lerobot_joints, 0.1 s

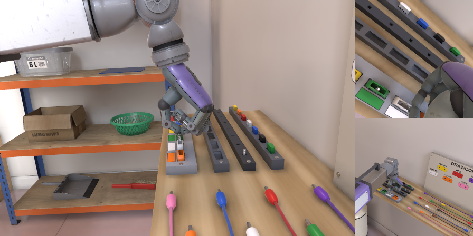R joints -21 96 119 -5 -83 12, 629 227 37, -38 -9 -92, 91 13 -39, 0, tips 18 40 103, 20 53 102, 7 34 79, -8 29 71, -18 31 64. Torso joints 501. Base. Camera 740 -242 212, -22 94 -28, 98 21 -5
{"j1.pos": -21.1, "j2.pos": 96.3, "j3.pos": 119.3, "j4.pos": -4.6, "j5.pos": -83.0, "j6.pos": 12.2, "grip.pos": 0, "thumb_x.pos": 17.8, "thumb_y.pos": 40.2, "thumb_z.pos": 103.2, "index_x.pos": 19.7, "index_y.pos": 53.3, "index_z.pos": 102.1, "middle_x.pos": 6.8, "middle_y.pos": 33.7, "middle_z.pos": 78.8, "ring_x.pos": -7.9, "ring_y.pos": 29.4, "ring_z.pos": 70.5, "little_x.pos": -17.6, "little_y.pos": 31.3, "little_z.pos": 63.6, "t1.pos": 501.0, "forward.pos": 0.0, "left.pos": 0.0, "turn_left.pos": 0.0}

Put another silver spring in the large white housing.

{"j1.pos": -21.1, "j2.pos": 95.8, "j3.pos": 118.7, "j4.pos": -4.6, "j5.pos": -82.6, "j6.pos": 12.3, "grip.pos": 0, "thumb_x.pos": 17.9, "thumb_y.pos": 42.0, "thumb_z.pos": 102.2, "index_x.pos": 19.6, "index_y.pos": 52.5, "index_z.pos": 101.7, "middle_x.pos": 6.8, "middle_y.pos": 33.7, "middle_z.pos": 79.2, "ring_x.pos": -8.2, "ring_y.pos": 29.3, "ring_z.pos": 69.6, "little_x.pos": -16.9, "little_y.pos": 31.7, "little_z.pos": 64.9, "t1.pos": 501.0, "forward.pos": 0.1, "left.pos": 0.0, "turn_left.pos": 0.0}
